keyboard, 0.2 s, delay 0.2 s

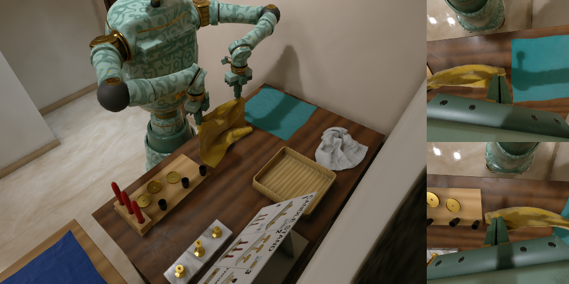R -75 714 807, 0 100 1, 44 -1 90, 1. L 92 715 984, 0 100 0, 88 0 48, 2. Base. Camera 897, -2 72 69, 100 2 0

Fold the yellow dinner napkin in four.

R> r35 z2 L> r36 x1
